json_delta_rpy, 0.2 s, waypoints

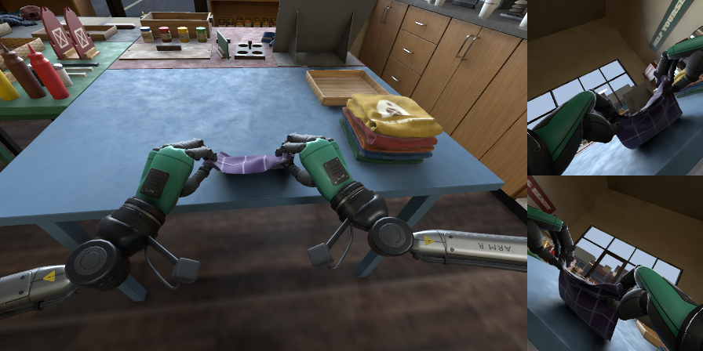R 532 -91 94, 77 40 -49, 43 23 87, 0, tips 17 40 123, 21 56 126, 4 54 125, -12 50 122, -28 52 109. L 526 54 94, 77 -40 -50, -45 21 -86, 0, tips 16 -42 123, 21 -56 125, 4 -55 125, -13 -51 122, -28 -53 109. Base. Head -6 30. Camera 205 -10 378, 70 -9 -71, -10 -99 3

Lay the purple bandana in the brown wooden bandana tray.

{"right": {"position": {"x": 16.9, "y": -1.9, "z": 27.2}, "rotation": {"roll": -0.8, "pitch": 1.6, "yaw": 0.0}, "thumb": {"thumb_x": -0.1, "thumb_y": 13.0, "thumb_z": -5.1}, "index": {"index_x": -0.8, "index_y": -10.0, "index_z": -3.9}, "middle": {"middle_x": 0.4, "middle_y": -4.5, "middle_z": -2.1}, "ring": {"ring_x": 0.5, "ring_y": -0.5, "ring_z": 0.0}, "little": {"little_x": 0.1, "little_y": 0.0, "little_z": 0.0}}, "left": {"position": {"x": 18.0, "y": -0.7, "z": 26.2}, "rotation": {"roll": 0.7, "pitch": 1.5, "yaw": 0.0}, "thumb": {"thumb_x": 0.8, "thumb_y": -12.9, "thumb_z": -5.0}, "index": {"index_x": -0.7, "index_y": 7.9, "index_z": -3.0}, "middle": {"middle_x": 0.3, "middle_y": 4.9, "middle_z": -2.1}, "ring": {"ring_x": 0.0, "ring_y": -0.8, "ring_z": 0.0}, "little": {"little_x": 0.2, "little_y": -0.9, "little_z": 0.0}}, "base": {"forward": -0.2, "left": 0.0, "turn_left": 0.0}}
